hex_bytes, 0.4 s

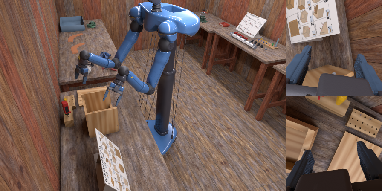R -503 949 1483, -28 96 -9, -78 -17 60, 80. L -207 888 1122, -38 74 -56, -90 -43 5, 80. Base. Camera 1300, 1 60 80, 100 -2 0

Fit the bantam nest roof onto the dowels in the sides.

81EA227C37F782E3B826B429C568D18E35995A4265800800800
